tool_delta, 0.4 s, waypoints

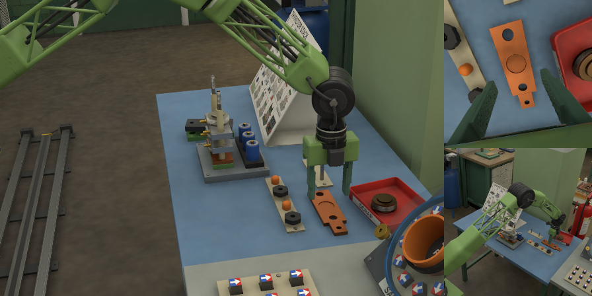R 200 742 1181, -1 100 0, 99 0 16, 68. Base. Camera 793, -2 46 89, 100 5 0

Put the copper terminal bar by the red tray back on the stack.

R500500547499499500492
